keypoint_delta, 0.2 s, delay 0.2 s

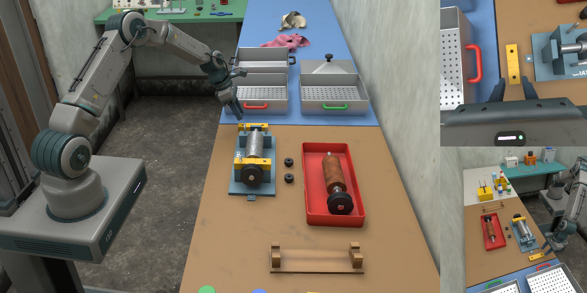R 34 728 1309, 41 91 -5, -13 0 -99, 36. Camera 1647, -3 55 83, 100 5 0

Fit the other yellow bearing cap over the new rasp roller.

R499515498501500503502501503
